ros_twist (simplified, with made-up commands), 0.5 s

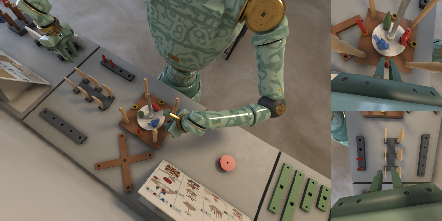R 416 -326 227, 2 23 -97, 97 23 8, 24. L 400 133 89, 0 -51 -86, -100 0 0, 13. Base. Camera 642 237 832, -36 -18 -92, -54 84 5

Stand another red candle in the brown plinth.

right_twist: {linear: {x: 0.000, y: 0.000, z: 0.000}, angular: {x: 0.00, y: 0.00, z: 0.00}}
right_gripper: {position: 0.024}
left_twist: {linear: {x: 0.001, y: 0.001, z: -0.027}, angular: {x: 0.00, y: 0.00, z: 0.00}}
left_gripper: {position: 0.001}
cmd_vel: {linear: {x: 0.000, y: 0.000}, angular: {z: 0.000}}
